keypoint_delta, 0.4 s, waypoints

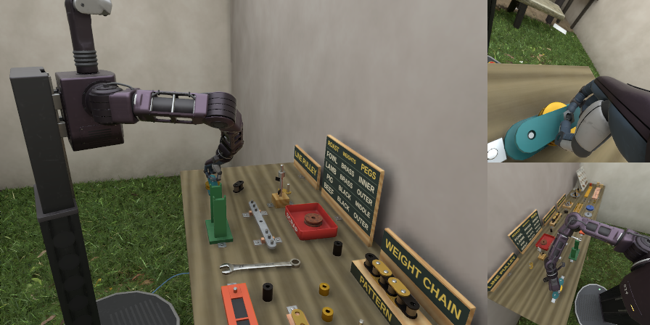R -117 557 1197, 0 100 -1, -73 0 68, 6, tips 15 26 90, 15 51 91, 5 38 53, -9 36 47, -18 35 43. Base. Camera 593, 0 37 93, 100 0 0

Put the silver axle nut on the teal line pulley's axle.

R499500498503501495498501511t499494501i500505500m500500501r501499500l501499501 B500500500
